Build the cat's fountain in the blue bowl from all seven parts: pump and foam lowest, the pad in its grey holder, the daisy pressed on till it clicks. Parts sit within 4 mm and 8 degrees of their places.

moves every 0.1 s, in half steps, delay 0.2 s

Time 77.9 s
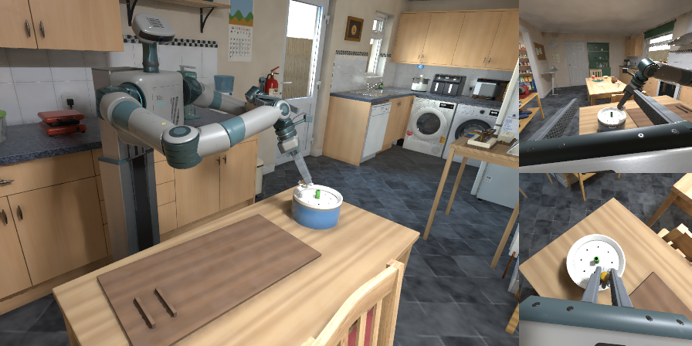C522 R550607497548587495490500401020e451566451 L530559572551507415416487448128e485588707

hold
hold
R519500510
R542502520
R565506532
R571510535
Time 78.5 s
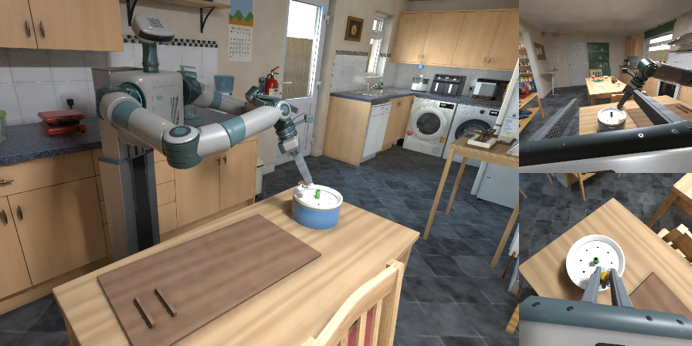C522 R553607498548588495490500401020e452566453 L530559572551507415416487448128e485588707

R557516530
R536520518
R516522507
R503524501
R497526499
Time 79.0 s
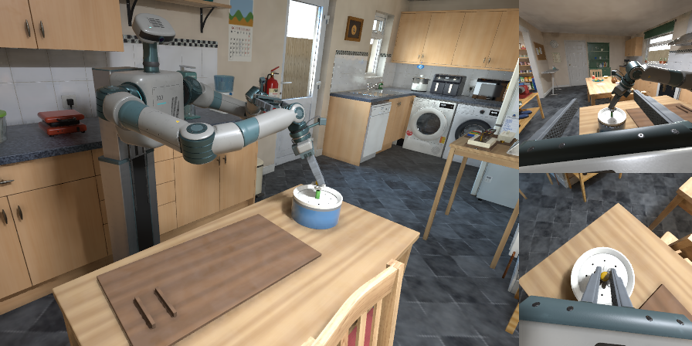C522 R564611503548587494490499401020e459567462 L530559573551507415416487448128e485588707

R497526499
R497526499
R497522499
R497516499
hold
